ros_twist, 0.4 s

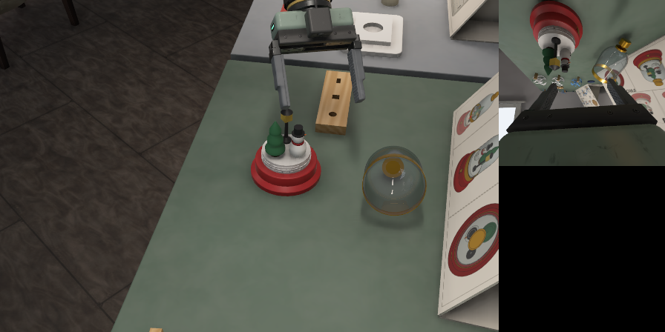R 591 347 135, 26 -73 -63, 92 38 -5, 97. Camera 643 -350 633, -17 72 -67, 98 20 -2

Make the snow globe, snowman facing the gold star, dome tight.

twist: {linear: {x: 0.204, y: -0.083, z: -0.044}, angular: {x: 0.90, y: -0.31, z: -0.49}}
gripper: {position: 0.106}
